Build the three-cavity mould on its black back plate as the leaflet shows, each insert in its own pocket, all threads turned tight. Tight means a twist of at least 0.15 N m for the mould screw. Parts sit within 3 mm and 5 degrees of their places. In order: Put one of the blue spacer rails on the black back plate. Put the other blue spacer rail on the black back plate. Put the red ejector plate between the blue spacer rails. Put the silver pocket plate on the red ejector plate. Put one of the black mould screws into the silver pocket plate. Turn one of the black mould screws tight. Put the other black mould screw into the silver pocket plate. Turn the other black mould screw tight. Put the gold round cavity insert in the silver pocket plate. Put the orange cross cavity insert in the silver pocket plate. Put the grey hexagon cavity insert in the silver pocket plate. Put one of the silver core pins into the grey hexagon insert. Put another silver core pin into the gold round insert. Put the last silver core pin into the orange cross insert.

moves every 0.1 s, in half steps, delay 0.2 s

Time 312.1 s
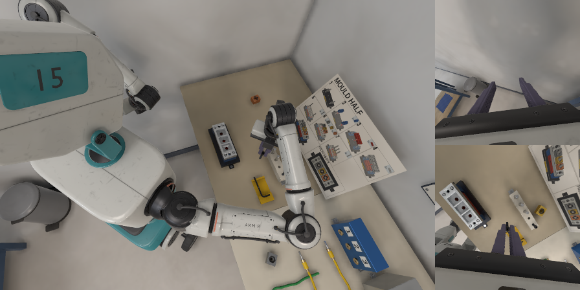C565 R542686328501600500589499454010e556643260 L407677377439569539568520570067e395584377

R404504520501526502500e499480553
R423508516499520503500e498484547
R447514510499516503500
R473516505
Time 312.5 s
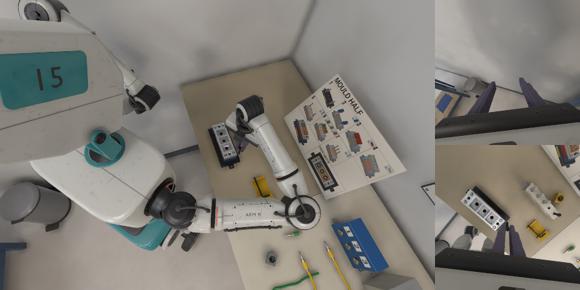C565 R519686333501600500577499436010e556640272 L406677377439569539568520570067e395584376

R492514502
hold
R500504500
hold
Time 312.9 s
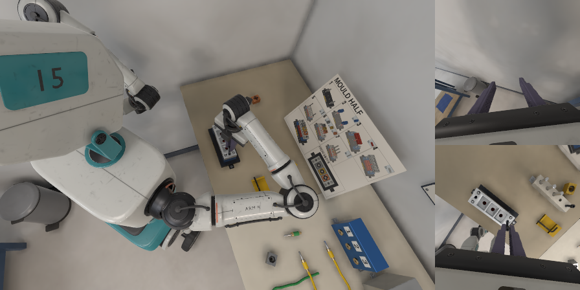C565 R516689334500600500575500433010e556640274 L407677377439569539568520570067e395584376

hold
hold
R502502499
R502504499
R502506499
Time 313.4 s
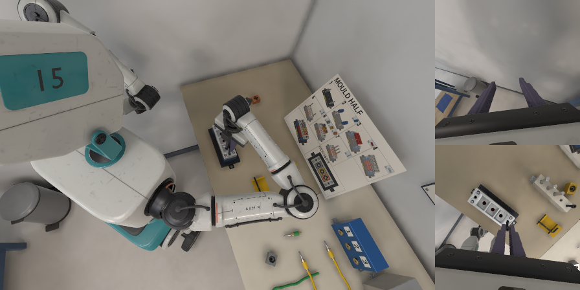C565 R516689334500600500575499433010e556640274 L407677377439569539568520570067e395584376

R502510499
R500512500
R500510500
R500510500
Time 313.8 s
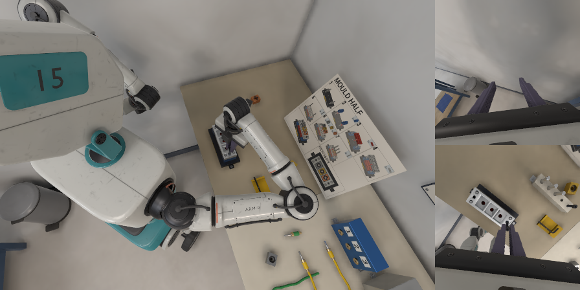C565 R516692334500600500575499434010e556641273 L407677377439569539568520570067e395584376

R500512500
R500512500
R500510500
R500510500
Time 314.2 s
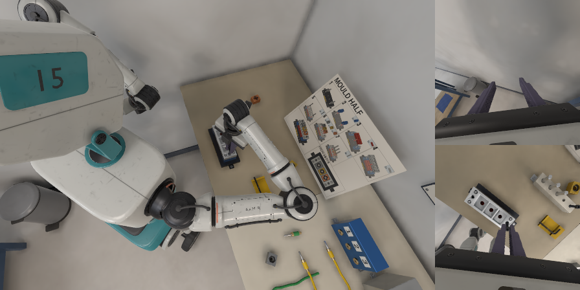C565 R516694334500600500575499434010e556642273 L407677377439569539568520570067e395584376

R500510500
R500512500
R500512500
R500510500
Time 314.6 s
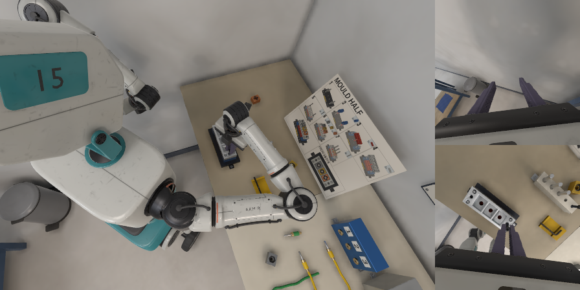C565 R516696334500600500575499433010e556643272 L407677377439569539568520570067e395584376

R500510500
R500512500
R500512500
R500510500
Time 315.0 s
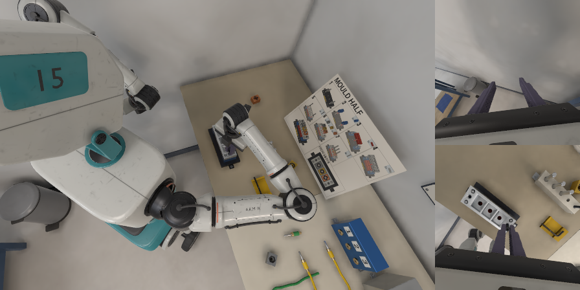C565 R516699334500600500575499433010e556644272 L407677377439569539568520570067e395584376

R500510500
R500512500
R500512500
R500510500
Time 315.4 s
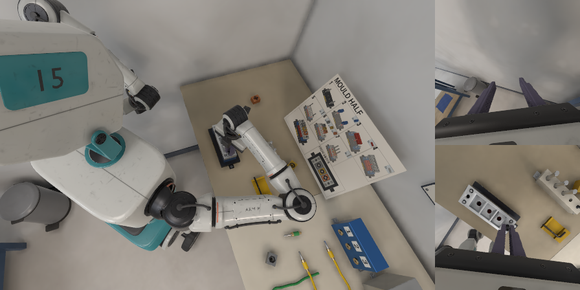C565 R516702334500600500575499434010e556645272 L407677377439569539568520570067e395584376

R500510500
R500512500
R501510497
hold
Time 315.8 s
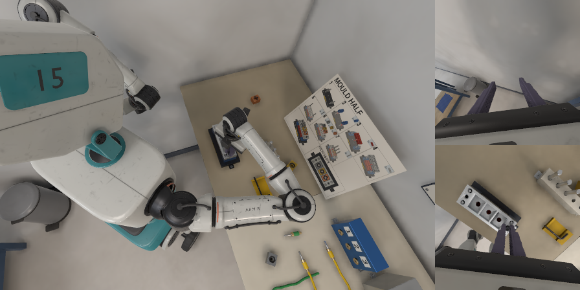C565 R516703334501600500575500434011e556646271 L406677377439569539568520570067e395584376

hold
R501508497500544500500
R501508497500588500500
R501508497500602500500
R499508498498602501500
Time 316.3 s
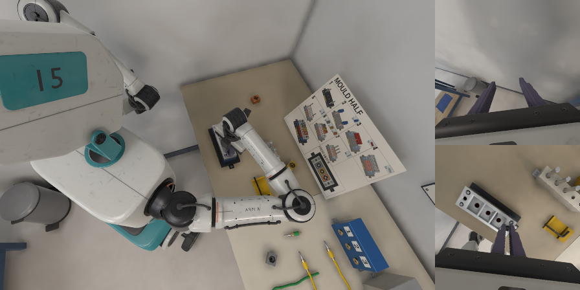C565 R516703334501600501558500418010e556647271 L406677377439569539568520570067e395584376

R499508498498604501500e502496499
R499508498500600500500
R499508498500582500500
R500508500500560500510
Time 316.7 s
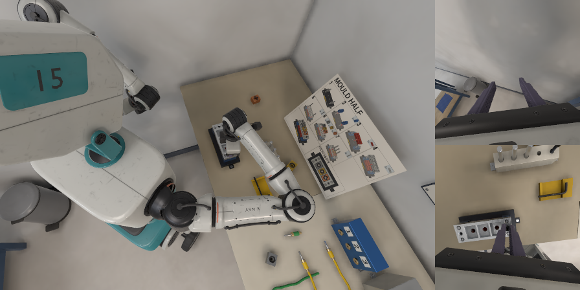C565 R516703334501600500484500401010e556646271 L406677377439569539568520570067e395584376

R500508500500540500508
R500508500501524502500
hold
hold
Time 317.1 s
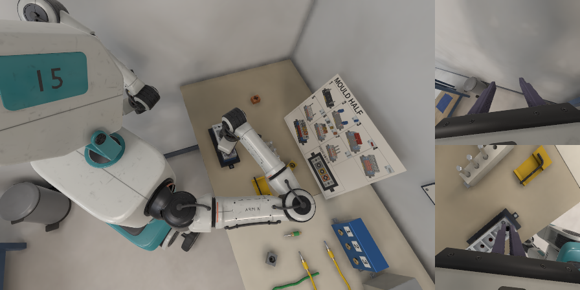C565 R516704334501600500445501416021e556646271 L406677377439569539568520570067e395584376

hold
hold
hold
hold
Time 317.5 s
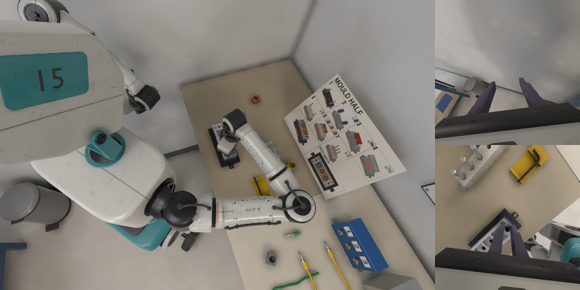C565 R516704334501600500444501417018e556646271 L407677377439569539568520570067e395584376

R500500500498458501500
R500500500497416499500
R500498500499400498500
R500498500500400500500e501496497
R500500500500400500500
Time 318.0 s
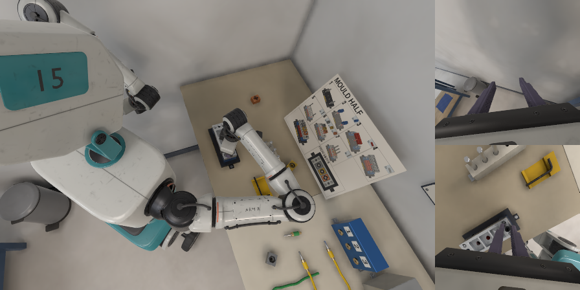C565 R516704334501600500492500400018e556647272 L407677377439569539568520570067e395584376

R500500500500398500500
R500500500500398500500
R500500500500400500500
R500498500498400501500
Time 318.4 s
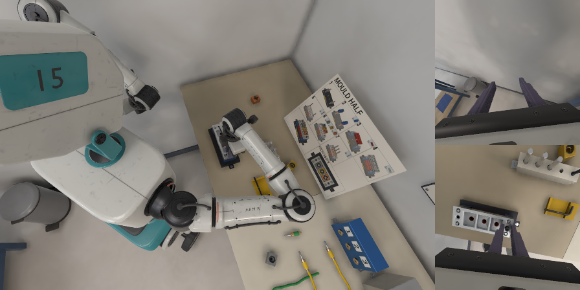C565 R516704334501600500564500423018e556647271 L407677377439569539568520570067e395584376

R500498500498400501500e499494503
R500500500500400500500
R500500500500398500500
R500500500500398500500
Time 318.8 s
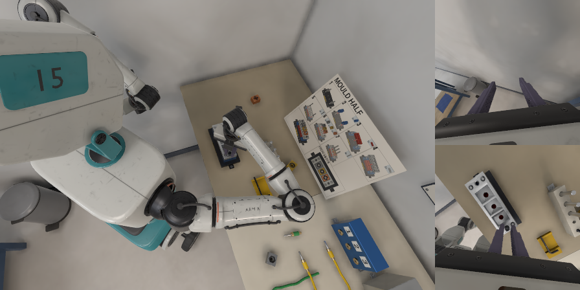C565 R516704334501600500598499479018e556646271 L407677377439569539568520570067e395584376

R501498502500400500500
R500498500500400500500
R500500500500400500500
R500500500499400498500e502494499
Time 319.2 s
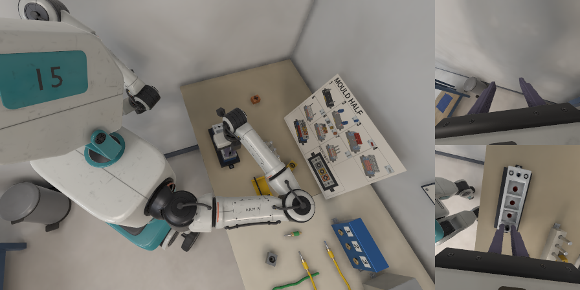C565 R516704334501600500579499561018e556647271 L407677377439569539568520570067e395584376

R500500500499398498500
R498498501498398501500
R500498500498400501500
R500500500500400500500
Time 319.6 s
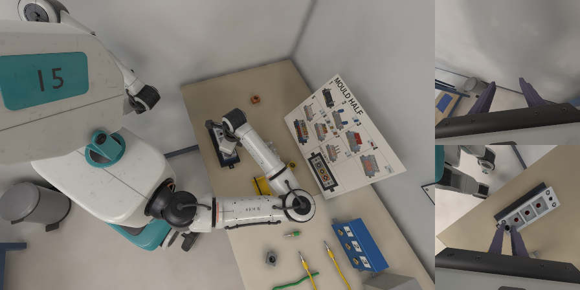C565 R516703334501600500513500599018e556647271 L407677377439569539568520570067e395584376

R500500500499398498500
R500500500497398499500
R500500500498400501500e500494500
R500500500500400500500
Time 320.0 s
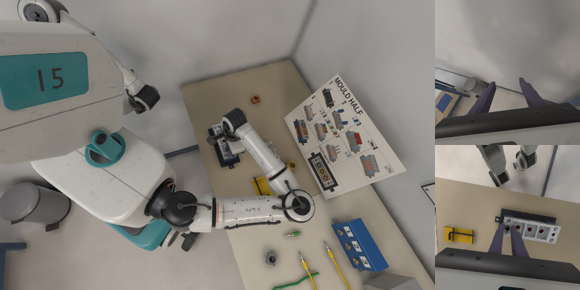C565 R516703334501600500448500586018e556648272 L407677377439569539568520570067e395584376

R500498500500402500500
R500498500500420500500
R500500500499442498481
R500500500499462498500
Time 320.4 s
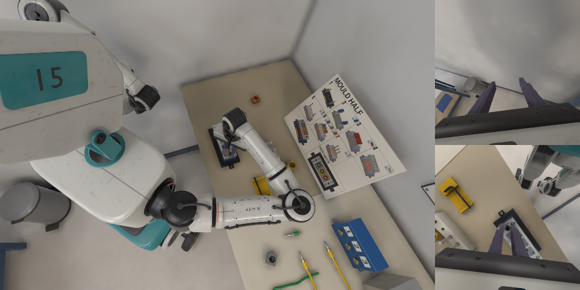C565 R516703334500600500403500523018e556647271 L407677377439569539568520570067e395584376

R500500500500478500500
hold
R500500500500498500500
hold
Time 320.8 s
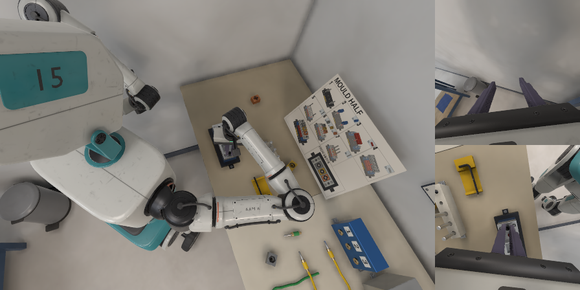C565 R516703334501600500400501503011e556647272 L407677377439569539568520570067e395584376

hold
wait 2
R500500500500542500500
R500500500500586500500
R500500500500600500500e503494496
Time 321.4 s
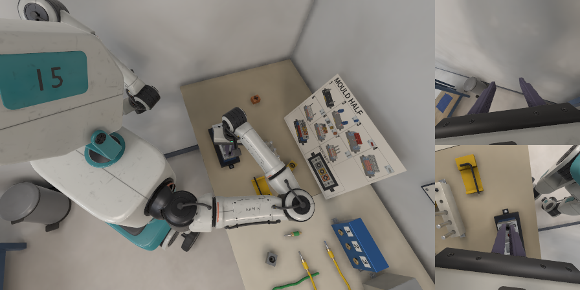C565 R516703334501600500401501516010e556647272 L407677377439569539568520570067e395584376

R500500500501600502500
R500500500501600502500
R500500500502600499500
R500500500502602499500
